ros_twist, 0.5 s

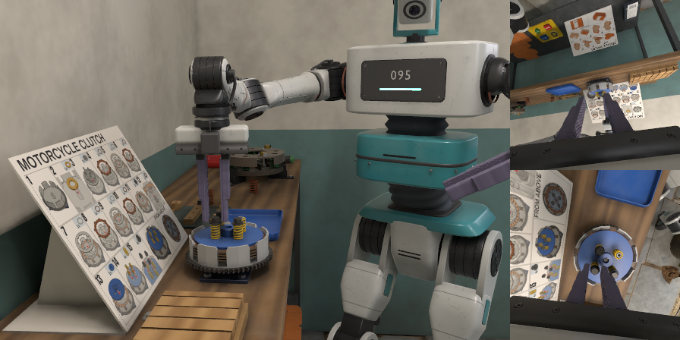R 615 -152 936, 0 0 -100, -62 78 0, 24. L 415 215 997, 33 -80 -50, 92 38 0, 40. Base. Camera 1229 463 1196, -75 -63 -20, -64 77 -2

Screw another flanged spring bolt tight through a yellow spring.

right_twist: {linear: {x: 0.000, y: 0.001, z: 0.003}, angular: {x: 0.00, y: 0.00, z: 0.63}}
right_gripper: {position: 0.024}
left_twist: {linear: {x: 0.000, y: 0.000, z: 0.000}, angular: {x: 0.00, y: 0.00, z: 0.00}}
left_gripper: {position: 0.040}
cmd_vel: {linear: {x: 0.000, y: 0.000}, angular: {z: 0.000}}
